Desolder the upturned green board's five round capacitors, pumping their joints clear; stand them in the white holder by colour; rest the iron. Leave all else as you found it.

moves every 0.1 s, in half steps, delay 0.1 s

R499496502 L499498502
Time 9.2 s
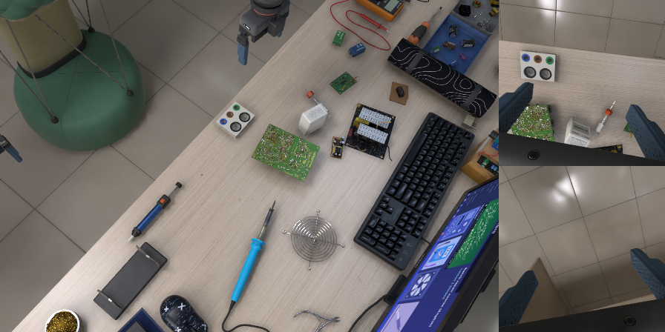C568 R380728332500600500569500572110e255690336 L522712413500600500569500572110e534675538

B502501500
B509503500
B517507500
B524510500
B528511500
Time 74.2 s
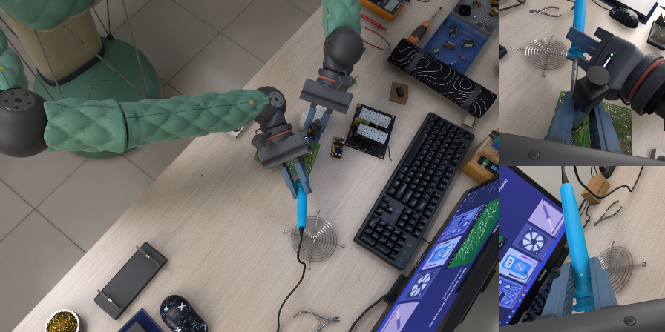C568 R548731327539529412419555482019e412672338 L552727360473558423405498532018e555683528

hold
R497496501
hold
L498498499
R497496503 L497502501
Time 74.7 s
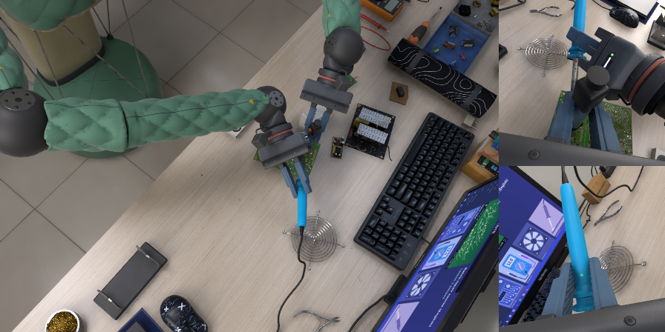C568 R548731327539529412418555482019e412672338 L552727360473558423405498532018e555683529

R498498506 L497508503
R497498508 L499506504
R498498506 L499500502499500502500
R499498504
L498500499
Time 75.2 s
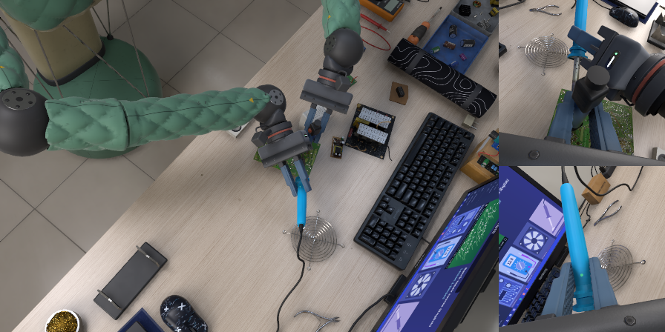C568 R548731328539528412418555482019e412672339 L553728361472557423405497532018e555684529

L498500499500500500500
hold
hold
hold
R497496503
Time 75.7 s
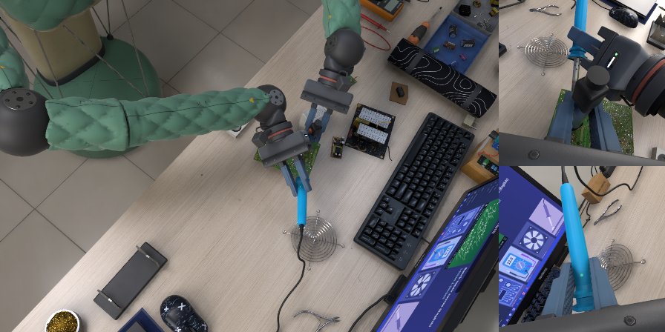C568 R548731328539528412418555482019e412672339 L553728361472557423405497532018e555684529

hold
hold
hold
hold
hold
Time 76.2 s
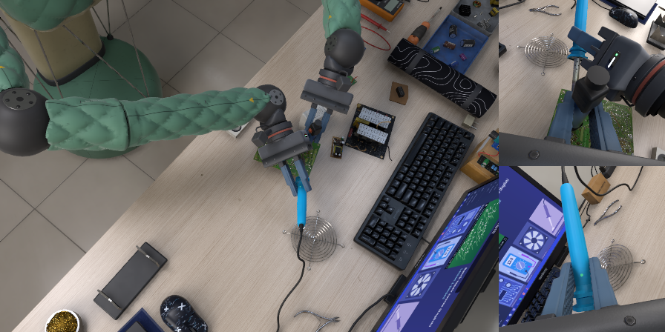C568 R548731328539528412418555482019e412672339 L553728361472557423405497532018e555685529

hold
hold
hold
hold
L496500499501500498500
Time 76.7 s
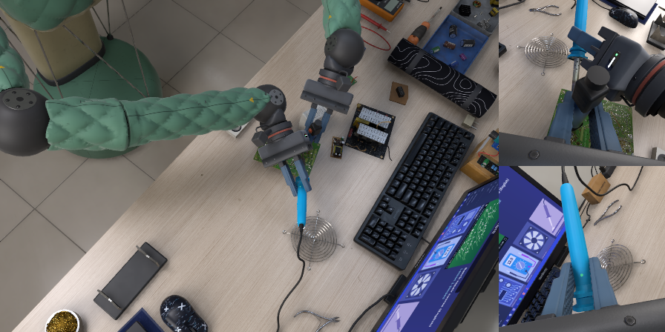C568 R548731328539528412418555482019e412672339 L553728361472557423405497532018e555685529

L492500497503500492500
L487500495505500487500
L489500496504500489500
hold
R498490499 L502492501498500506500
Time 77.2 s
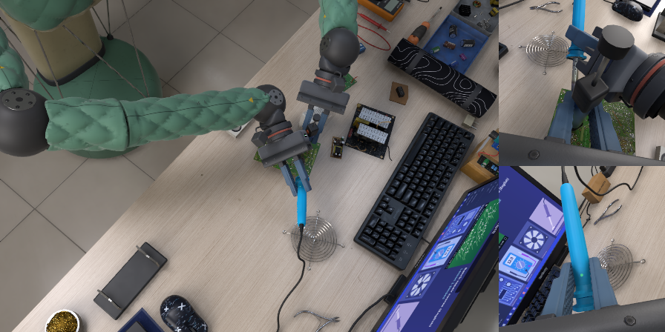C568 R548731328539528413419555481019e412672339 L551728360476561425405502532018e555680528

R492478497499500504500 L501486504496502511500
R460448498490496509500 L469482508506506502500
R423416500480490514500e444436479 L431484515519512490500e495456473
R399398501475484516500e422418474 L405482516527516480500
R397396503474484518500e418418479 L406486519527516478500
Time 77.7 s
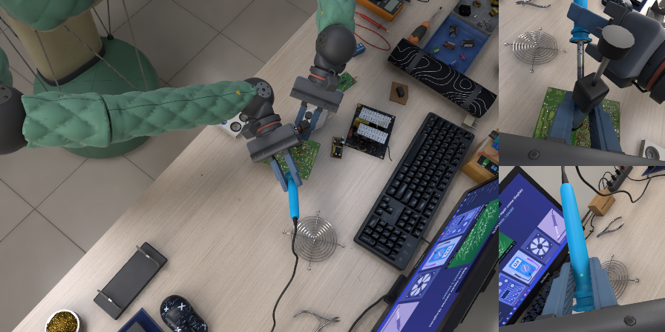C568 R538720328542523412416547472019e405664336 L544726362472566430407500537018e555678527

R403402503473484520500e417428482 L412492519527516478500
R417410506474486518500e424430491 L423494519526516482500
R467440515483492511500e473460503 L451494512517510489500
R516474525e529494515
R537520526e555524514 L499498502
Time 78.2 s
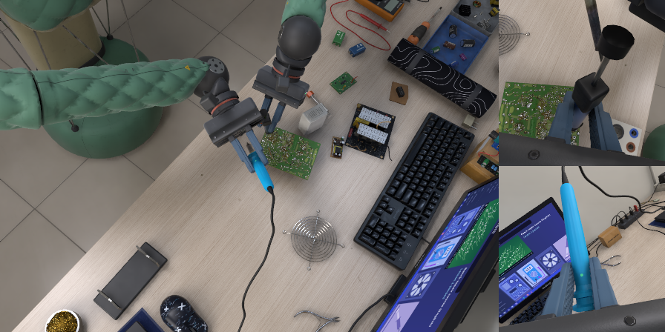C568 R521700331550513414415529455019e385644332 L526724366476581447412505548018e551661520

R526550522e549538507 L502500501500500500500
R511562517e542544502
R506560517e541544504 L492490499
R502538511
R500514506
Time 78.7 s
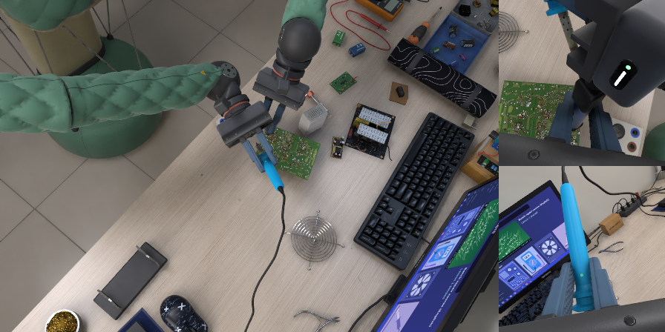C568 R527712335550515415415531456019e394650334 L526726366476582448412505548018e551661520

R494480498
R486460493
R468468482
R457494478 L497496501497500501500
R473530488509506493500e497532486 L502500505491494507500
